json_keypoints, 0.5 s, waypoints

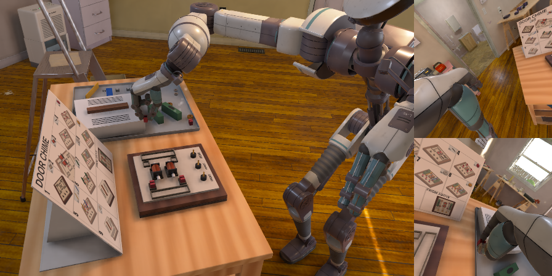R 680 -432 109, 3 -4 -100, 71 -70 5, 0, tips 21 45 153, 24 73 154, 9 56 78. L 617 291 294, 0 0 -100, -100 -9 0, 119, tips 22 14 152, 30 -130 154, 6 -130 154. Base. Camera 1180 470 732, -54 -62 -57, -78 63 5
{"right": {"points": [675.6, -426.7, 229.2, 672.6, -424.7, 108.8, 686.8, -438.8, 109.9], "thumb": [21.2, 44.7, 152.6], "index": [24.0, 72.9, 154.3], "middle": [9.0, 55.7, 78.2]}, "left": {"points": [616.8, 291.2, 413.8, 547.9, 284.8, 293.6, 686.3, 297.3, 294.0], "thumb": [21.5, 13.6, 151.9], "index": [29.9, -129.6, 153.6], "middle": [5.8, -130.2, 154.5]}, "base": [0.0, 0.0, 0.000]}

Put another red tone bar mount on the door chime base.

{"right": {"points": [747.9, -303.5, 220.4, 747.0, -302.5, 99.9, 764.6, -312.0, 101.4], "thumb": [22.2, 54.0, 150.2], "index": [24.9, 63.6, 151.7], "middle": [9.0, 55.7, 78.1]}, "left": {"points": [616.8, 291.4, 414.3, 548.0, 284.9, 294.1, 686.4, 297.3, 294.5]}}
